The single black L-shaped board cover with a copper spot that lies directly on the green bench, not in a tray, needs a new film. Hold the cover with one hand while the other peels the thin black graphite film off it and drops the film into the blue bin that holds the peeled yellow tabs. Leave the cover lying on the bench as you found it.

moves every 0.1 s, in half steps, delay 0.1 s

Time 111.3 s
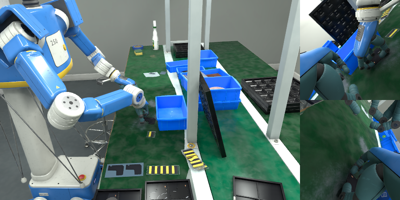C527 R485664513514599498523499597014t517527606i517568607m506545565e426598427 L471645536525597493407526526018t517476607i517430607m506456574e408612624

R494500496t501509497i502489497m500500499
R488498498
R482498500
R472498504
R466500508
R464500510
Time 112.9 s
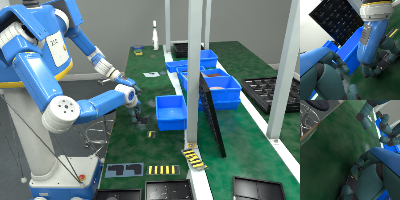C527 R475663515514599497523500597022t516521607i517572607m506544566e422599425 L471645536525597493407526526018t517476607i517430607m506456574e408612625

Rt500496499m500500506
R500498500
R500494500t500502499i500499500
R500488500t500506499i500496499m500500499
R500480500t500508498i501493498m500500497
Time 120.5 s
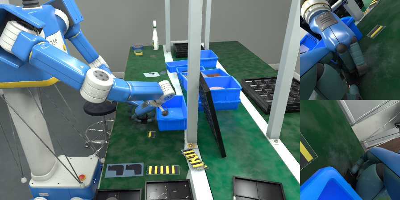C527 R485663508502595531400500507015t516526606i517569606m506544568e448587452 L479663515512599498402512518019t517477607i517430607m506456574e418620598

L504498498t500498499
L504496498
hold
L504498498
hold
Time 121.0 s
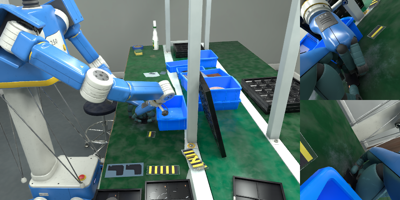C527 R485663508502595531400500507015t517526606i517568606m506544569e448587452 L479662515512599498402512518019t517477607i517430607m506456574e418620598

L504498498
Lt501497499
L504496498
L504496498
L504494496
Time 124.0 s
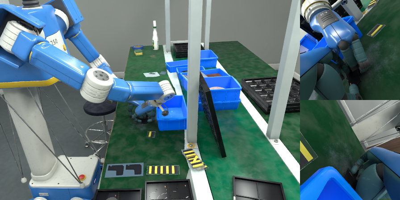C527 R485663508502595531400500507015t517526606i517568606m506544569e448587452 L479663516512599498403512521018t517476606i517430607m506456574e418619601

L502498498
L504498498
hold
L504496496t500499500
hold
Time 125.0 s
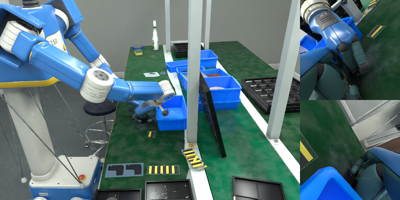C527 R485663508503595531400500507015t517526606i517568607m506544569e448587452 L480662515512599498403512521019t517477607i517430607m506456574e419619600

L506498496
L506496496t501496498
hold
Rt499503499 L506494496t502495498
L504494496
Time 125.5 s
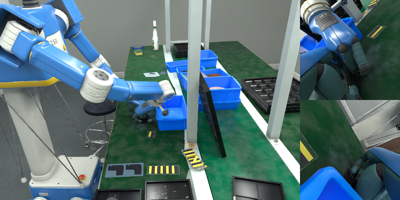C527 R485663508503595531400500507015t517526606i517568607m506544569e448587452 L480662515512599498403512521019t516477607i517430607m506456574e419619600

L504490496t502495498
hold
Lt501495498
Lt501495499
hold
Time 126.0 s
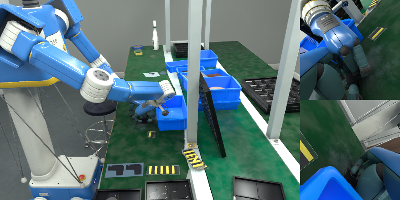C527 R485663508503595531400500507014t516526605i517568607m506544569e448587452 L480661515512599498403512521018t517476605i517430607m506456574e420618599

hold
L504496500498500496500
L506494500498500494500t501495500
L508492498498500490500
L508492498498500488500
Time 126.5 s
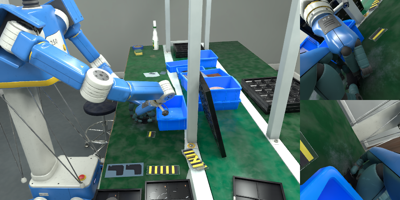C527 R485663508503595531400501507014t516527605i517567607m506544569e448587452 L481660515514599497403514521017t517476606i517430607m506456574e419619600

Rt500501501i501497499 L510492498496500482500
L510492500494502476500t501496500
L510494500494502472500
L508496502494502470500t500500502e482504514
L506496502494500470500t500502502e484504512
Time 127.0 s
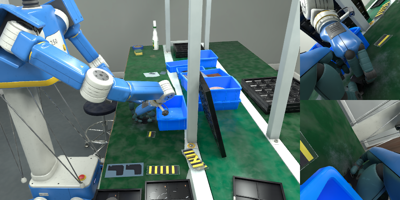C527 R485663508503595531400501507014t516527605i518568607m506544569e448587452 L483658514530595493407531521013t518471605i517430607m506456574e416620602

L504494500494502472500t499503501
L502494500494502480500i500501500
L502498500496502486500t499500500i500503501
L502502502t500498499i500502500
L502504500500502502500t500496500i500504500
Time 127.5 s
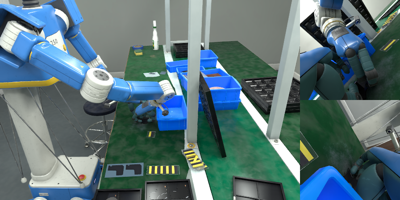C527 R485663508503595531400501507014t516527605i518568607m506544569e448587451 L485657514546588489414547521015t517474607i517431607m506456574e413620604

L500506500502502512500t500498499i500502499
L498508500506502520500t501496498i501504498m500500497
L496510502508500524500t501498500i501505500m500500501
L496508502508500526500m500500501
L496506502506500524500t500499501i500503501
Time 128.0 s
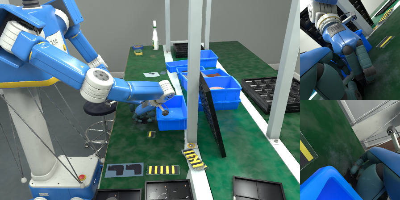C527 R485663508503595531400501507014t516527605i518568607m506544569e448587451 L484660515535593492410536523007t518469605i518437607m506457573e416619603

L494504500504502522500t500498501i500504501
L494502500t500497500i500505500
L494500500502500506500t500499500
L494502502t500502500i501505500
L494500502i501505500
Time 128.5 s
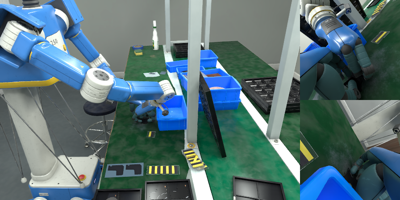C527 R485663508503595531400501507014t516527605i518568607m506544569e448587451 L483661515523597495406524524002t518467606i518443608m506457574e418619602

Li501505500
Lt500499500i500501500
L500494500t500495498i500502498m500500499
L500488500t500495500i500502500m500499500
L502482500t500495500m499500500
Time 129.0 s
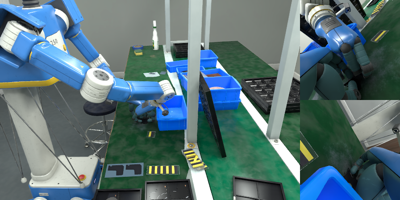C527 R485663508503595531400501507014t516527605i518568607m506544569e448587451 L482661515523597495406524524000t518466606i519447607m506457574e418619603

L504480498t500496501m500500501
L504476500500500498500t500496500e512492502
L506474500498500496500t500496500e512492506
L506472506498500494500t500495500
L506470510498500494500t500498500
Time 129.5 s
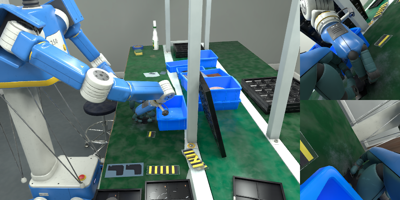C527 R485663508503595531400501507014t516527605i518568607m506544569e448587452 L483656515525597494406525524000t518461607i519448608m506457575e420617603

L506468516498500494500t500498498i500503498m500500498
L506466520498500492500m500500497
L504468526498500490500m500500497
L502468530498500490500m500500497
L498470528498500492500m500500497
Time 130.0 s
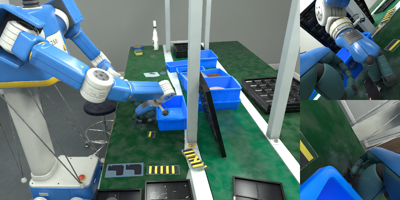C527 R485663508503595531400501507014t516527605i518568607m506544569e448587451 L485648519531595492408532523000t517460606i519449608m506456572e419616609

L498472522498500494500m500500497
L500482512
L500492504500500498500
L500498500
hold
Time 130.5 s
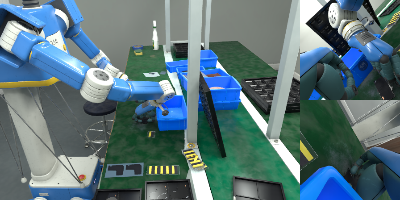C527 R485663508503595531400501507014t516527605i518568607m506544569e448587451 L485644523534594492409535523000t517460606i519449608m507456569e418615612

hold
hold
Rt501501501i500497499 L494508498500502502500t500500499i500500499
L488518494502502506500t500506502i499492501m500500502
L482532490504504512500t500512501i498484500m500500505
L480540488506504516500t500513500i498483500m500500505e508500490
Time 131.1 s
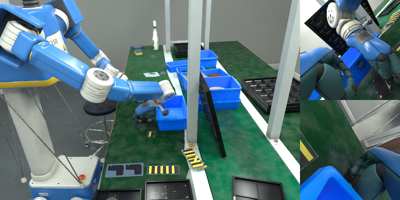C527 R485663508503595531400501507014t516527605i517568607m506544569e448587451 L483647522532594492409533524000t517463606i519445608m507456570e417616611

L480546486506506518500t500511501
L484548484506508520500t500506501i499494500
L490550482506508522500t500502500i500498500
L496548482506508522500
L500536486504504516500
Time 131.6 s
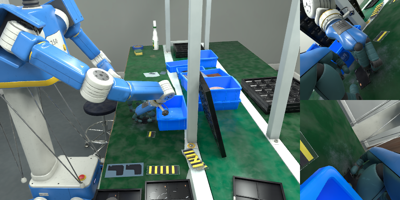C527 R485663508503595531400501507014t516527605i517568607m506544569e448587451 L479657519519598495407519530017t517476607i517430608m507456574e419616609

L504520492
L504508498
L504502498
L504500500
L504498498
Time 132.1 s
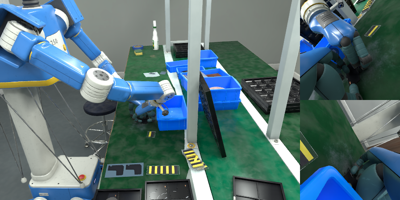C527 R485663508503595531400501507014t516527605i517568607m506544569e448587451 L480663517512599496406512532017t517475607i517430608m507456574e421616606

L504498500
L504498498
hold
L502498498
hold
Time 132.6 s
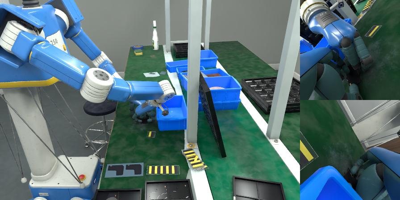C527 R485663508503595531400501507014t516527605i517568607m506544569e448587451 L481663517512599496406512532017t517475607i517430608m507456574e422616605

L502498498
L502498498
L502498496
hold
L502496498
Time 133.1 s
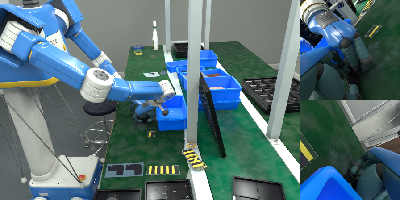C527 R485663508503595531400501507013t516527605i517568607m506544569e448587451 L481663517512599496406512532018t517476607i517430608m507456574e422616605

L504496498
Lt499500499
hold
L504498496
L504496496t500499499
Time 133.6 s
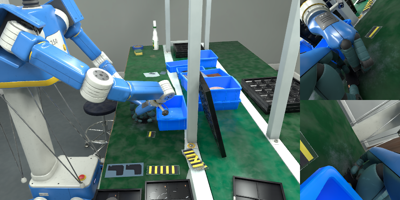C527 R485663508503595531400501507013t517527605i517568607m506544569e448587451 L481662516512599496406512532018t517477607i517430608m507456574e422616604

hold
L504492498
Rt501503500 Lt501498499
Ri501496499m500500499 L504492498
L504492496
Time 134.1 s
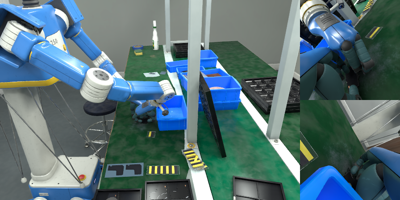C527 R485663508503595531400501507013t517527605i517568607m506544569e448587451 L482662516512599496406512532019t516477607i517430608m507456574e422616604

Rt501504500i501495499m500500498
Rt501504500i501494499 Lt501497499
Rt501505500m500500498
Rt501504500i501494498
Rt501504500i501493498m500501498
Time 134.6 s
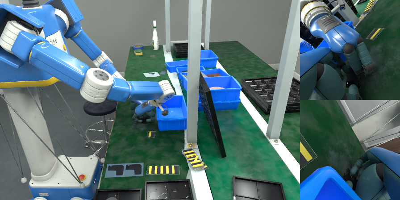C527 R485663508503595531400500507008t517531604i518565607m506544567e448587452 L482661516512599496406512532018t517476606i517430608m507456574e423615604

Rt501504500 L502498498500502498500
Rt501504500i501492497 L504498498498504496500
Rt501504500i501492497m500500499 L506498500498506494500t500500501
Ri501493498m500500498 L506496500496508490500t500501501
Rt500494504i499501502m500499509 L506496500496508488500t500502501e502494516
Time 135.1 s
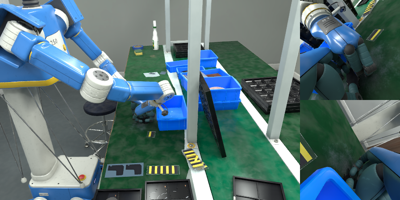C527 R484663508502595531400500507001t517537602i518561606m506545565e448587451 L483661516514599495407515534016t517474606i517430608m507456574e423615605

Rt500491505i499504503m500499509 L504496500
Rt500489506i499506504
Rt500490506i499505503
Rt501491505i499504502m500500501
Rt501492505i499504502m500500501
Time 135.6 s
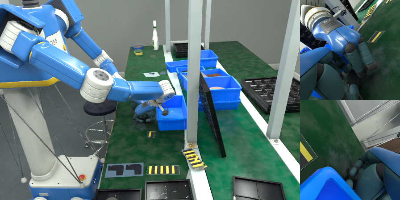C527 R485663508503595531400501507005t517532605i518562608m506543573e448587451 L484660515519598493409520537018t517476607i517430608m507456574e423614607

R500498500500500500500
hold
Rt502495503i500501500
Ri500498499
Rt502497502i501497499
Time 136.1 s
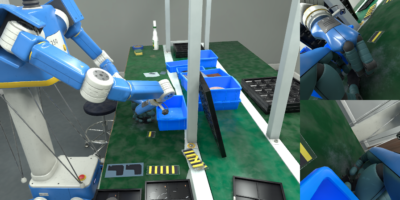C527 R485662508503595531400501507011t517529607i517566609m506543574e448586451 L484661515519598493409520537018t517476607i517430608m507456574e423614607

Rt501498502
Rt501499501i500498499
Rt501497501i499503499
R498502500t501494501i499505499 L502498502500502502500
R498498500t501495501i500503500 L506496504500504504500
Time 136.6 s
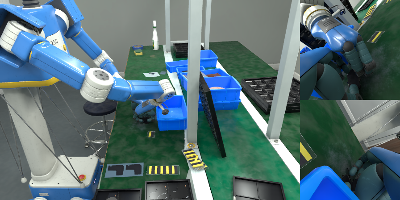C527 R485662508503595531400501507011t518528607i518564608m506543574e448586451 L484660516519598493409520537018t517476607i517430608m507456574e423614607

R498494498498510502500t500491502i499505500 L504496508502508508500
R500494498494522504500t500493501 L496498512504510508500
R502496498490532506500t499493500i499504500 L490500512504510508500
R502498498488536506500t499500499 L486502510504508506500
R502500496490530506500t499503499i500501500 L488502508
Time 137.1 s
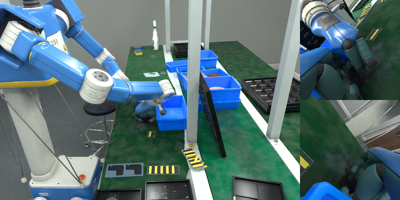C527 R486662508505597525403499524024t517518608i517571608m506543574e447587449 L483661518512599494411513543018t517476607i517430608m507456574e426611610

R502502496494520504500t499504499 L490502504
R502504498 L494502502
R500508500
R500510500 L498500500
R500512500t500502500i500497500
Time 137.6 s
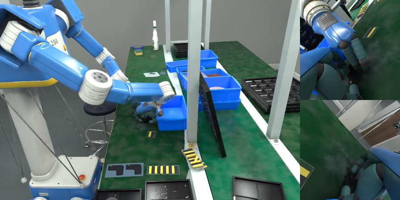C527 R486663507505597522406498533021t516522606i517571607m506543574e447587449 L482662518511599495411513544018t517476607i517430608m507456574e425611611

R500512500t501509500i500495500 L500502498
R500514500 L504502498
Rt501504500
Ri501496501 L504500498
hold
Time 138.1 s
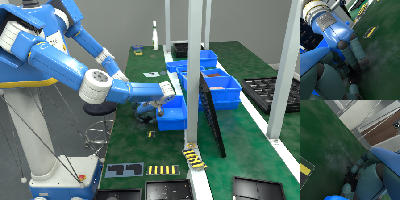C527 R487663507506597522406498533016t517525606i517569607m506543574e447587450 L483662518512599495411513544018t517476607i517430608m507456574e425611610

Rt500498501i500496501
Ri500496501
Ri500496501
Ri500496501
Rt500503500i500498500
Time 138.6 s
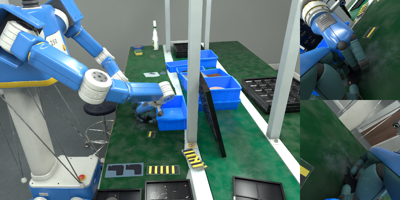C527 R486663507505597522406498533017t517523606i517566607m506543574e447587450 L482662518512599495411513544018t517476607i517430608m507456574e425612610

Rt501508498i501494498m500500497
Rt501512497i502490496
R498512498m500500497
Rm500500497 L502498502
Rt501510497m500500497
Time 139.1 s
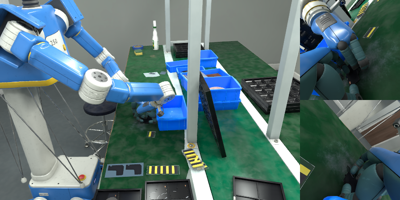C527 R487663507506597522406498533015t517525606i518567607m506543571e447587450 L483662518512599495411513544018t517476607i517430608m507456574e425612610

hold
Rm500500497
hold
Rm500500497 L500500500
hold
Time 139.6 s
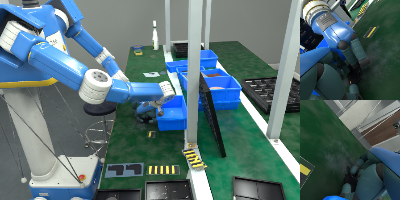C527 R487663507506597522406498533015t517526606i518567607m506544567e447587450 L483662518512599495411513544018t517476607i517430608m507456574e426611610

Rm500500497
L504502500500502502500
L506502500
Rm500501499 L508502498500502500500
hold
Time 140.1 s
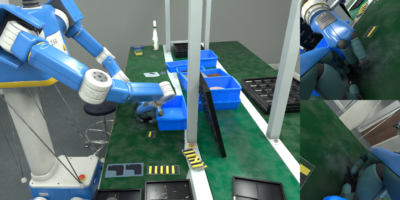C527 R487663507506597522406498533015t517526606i518567607m506544563e447587450 L484663518511599494411512545018t517476607i517430608m507456574e426611610

L504500496
L504498498
L504498498
hold
L502498498
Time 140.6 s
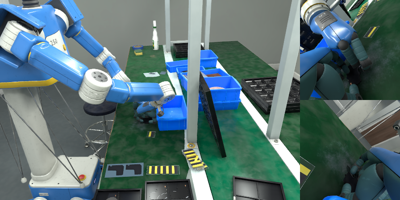C527 R487663507506597522406498533015t517526606i518567607m506544563e447587450 L484663518511599494412513545018t517476607i517430608m507456574e427611610

hold
L502498496
hold
L502498496t500499499
hold
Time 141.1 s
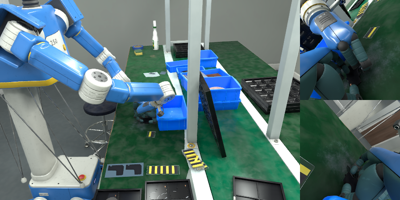C527 R487663507506597522406498533015t517526606i518567607m506544563e447587450 L485663517511599494412512545018t517477607i517430608m507456574e427611609

L504498496
hold
Lt500498499
L504496496
hold
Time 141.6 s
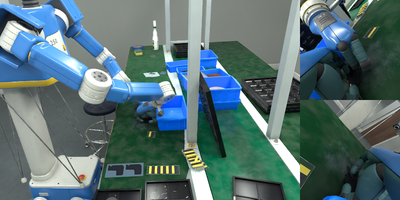C527 R487663507506597522406498533015t517526606i518567607m506544563e447587450 L485663517511599494412512545019t517477607i517430608m507456574e427611609

L506494494
L506492494t501497498
hold
L506492496t501496498
L506492496
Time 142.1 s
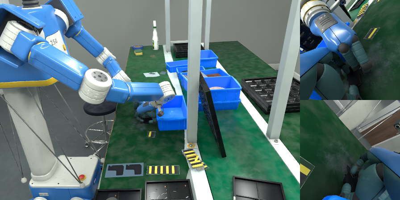C527 R487663507506597522406498533015t517526606i518567607m506544563e447587450 L485662517511599494412512545019t516477607i517430608m507456574e427611609

hold
L506496496t501495498
hold
hold
hold
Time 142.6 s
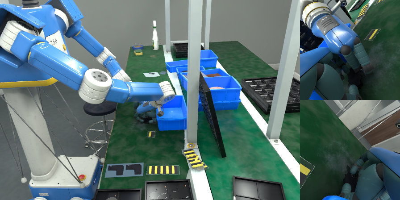C527 R487663507506597522406498533015t517526606i518567607m506544563e447587450 L485661517511599494412512545018t516477606i517430608m507456574e428611609

hold
Lt502495500
hold
hold
L506498496496500494500
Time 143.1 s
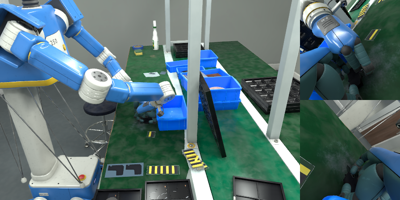C527 R487663507506597522406498533015t517526606i518567607m506544563e447587450 L485661517511599494412512545018t517477606i517430608m507456574e428611609

L508494496494500486500t502494499
L508492496488498482500
L508492496486498480500
L504494496484498480500
L504492498484498480500t500500501
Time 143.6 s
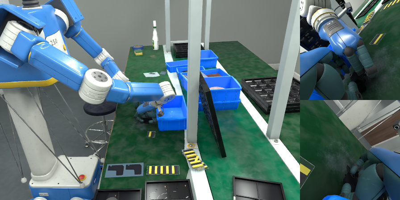C527 R487663507506597522406498533015t517526606i518567607m506544563e447587450 L487659516524596486414528543013t518471605i517430608m507456574e422613611

L504490498484496480500t500502501e464518504
L502490498484496480500e462518502
L504492498486496480500t499503500
L504494498488498480500t499502500
hold
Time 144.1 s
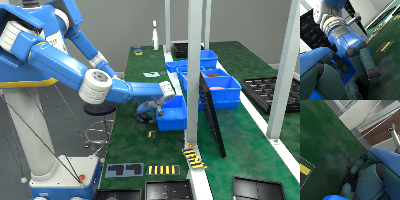C527 R487663507506597522406498533015t517526606i518567607m506544563e447587450 L489657515540588475419546536016t517474606i517430608m507456574e413618611

Lt499502500
hold
hold
hold
hold
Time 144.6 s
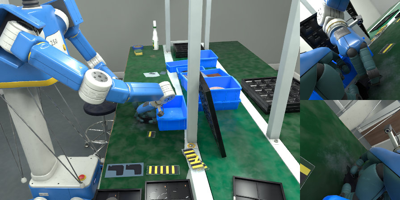C527 R487663507506597522406498533015t517526606i518567607m506544563e447587450 L489657515542587475420548536018t517476606i517430608m507456574e411619611

L500502500502500502500t500499500i500501500
L500504500504500506500t500496499i500504499m500500498
L500506500506500512500t501492498i501507498m500500497
L500508500508502518500m500500497
L500508500510502520500t500493498i501506498m500500497
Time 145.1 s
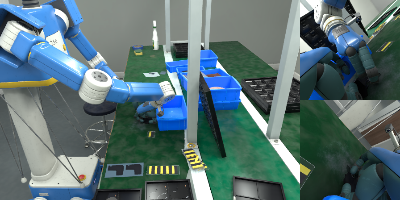C527 R487663507506597522406498533015t517526606i518567607m506544563e447587450 L488658515536591477417542537009t518470605i518436606m507456571e415617611

L500510500512502522500t499500500i500500499m500500497
L498508500510500520500t500501501i500500501m500500497
L498508502508500518500t500501501i500500501m500500497
L494508502508500514500t500500501m500500499
L496504502506502512500t500497500i500503500
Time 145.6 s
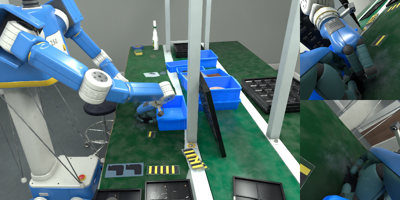C527 R487663507506597522406498533015t517526606i518567607m506544563e447587450 L487661516521596484412526540006t518468605i518438606m507456567e422614610

L494502502t500497502i500503502m500500507
L496500502t500497502i500503502
Lt500497501i500503501
Li501505500
L500500500t500498500i501505500
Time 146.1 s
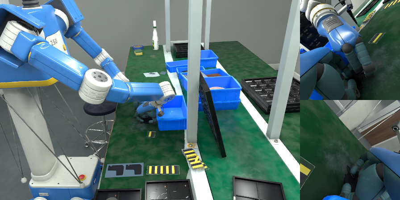C527 R487663507506597522406498533015t517526606i518567607m506544563e447587450 L486661516518597485412523542000t518464607i518441608m507456574e423613610

Lt500498500i501505500
Lt500498500i500505500
Lt500497500
Lt500496500
L502496500t500496500
